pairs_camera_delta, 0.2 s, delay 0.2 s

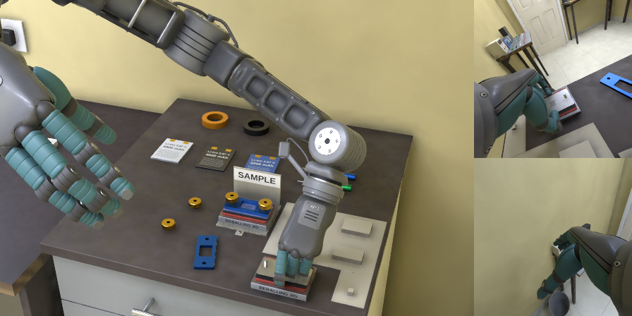R -110 2 573, 69 55 47, 25 43 -87, 96, tips 15 -12 123, 21 106 124, 4 106 125, -13 107 122. L 77 186 1073, -18 81 56, 32 -49 81, 24, tips 16 -20 107, 17 -72 108, 6 -45 63, -10 -43 56. Base. Camera 1547, -1 -85 -53

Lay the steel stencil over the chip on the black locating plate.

L: position x=+0 y=+2 z=+1 grip=-15 thumb thumb_x=+0 thumb_y=-4 thumb_z=-2 index index_x=+1 index_y=+6 index_z=-2 middle middle_x=+0 middle_y=+1 middle_z=+1 ring ring_x=+0 ring_y=+1 ring_z=+1 | base forward=+0 left=+0 turn_left=+0.0
